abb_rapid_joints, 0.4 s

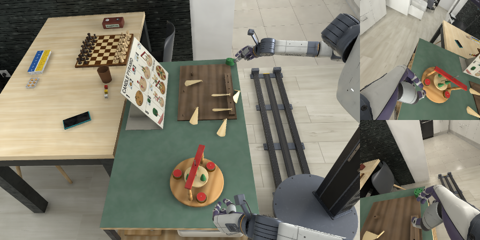R joints -46 20 50 113 7 -60 130, 182 -690 131, 65 -34 -68, -63 -74 -23, 44, tips 15 17 125, 24 76 125, 7 76 125, -10 40 67, -22 39 60. L joints 77 34 -101 78 109 -28 53, 621 37 194, -28 -77 -57, -91 3 41, 0, tips 15 -37 124, 16 -57 126, 6 -44 74, -10 -40 66, -22 -39 59. Torso joints 799. Base. Camera 810 367 1084, -16 -62 -77, -94 34 -9
T_ROB_R: MoveAbsJ [-46.4,20.1,50.2,113.0,7.1,-60.1,129.9], vmax, fine, tool0;
T_ROB_R: g_MoveTo 43.6;
T_ROB_R: Set_thumb [14.7,17.5,124.7];
T_ROB_R: Set_index [24.0,75.9,125.2];
T_ROB_R: Set_middle [6.6,76.3,125.2];
T_ROB_R: Set_ring [-10.1,39.9,66.6];
T_ROB_R: Set_little [-21.6,38.7,59.9];
T_ROB_L: MoveAbsJ [76.9,34.5,-101.0,77.9,109.1,-28.4,52.8], vmax, fine, tool0;
T_ROB_L: g_MoveTo 0.0;
T_ROB_L: Set_thumb [15.2,-36.6,124.5];
T_ROB_L: Set_index [16.2,-57.4,125.8];
T_ROB_L: Set_middle [6.0,-43.6,73.8];
T_ROB_L: Set_ring [-9.8,-40.2,65.9];
T_ROB_L: Set_little [-21.6,-38.8,59.4];
Set_torso [799.0];
Set_base [0.0,0.0,0.0];

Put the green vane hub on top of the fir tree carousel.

T_ROB_R: MoveAbsJ [-40.0,19.5,53.3,95.7,1.8,-49.2,134.8], vmax, fine, tool0;
T_ROB_R: g_MoveTo 43.7;
T_ROB_R: Set_thumb [14.8,16.8,124.7];
T_ROB_R: Set_index [23.9,75.4,125.2];
T_ROB_R: Set_middle [6.5,76.1,125.1];
T_ROB_R: Set_little [-21.3,38.7,60.0];
T_ROB_L: MoveAbsJ [76.9,34.4,-101.0,77.8,109.2,-28.4,52.7], vmax, fine, tool0;
T_ROB_L: Set_thumb [15.1,-36.7,124.5];
T_ROB_L: Set_index [16.0,-57.0,125.7];
T_ROB_L: Set_middle [5.8,-43.4,73.4];
T_ROB_L: Set_ring [-9.9,-40.2,65.4];
T_ROB_L: Set_little [-21.4,-38.7,59.3];
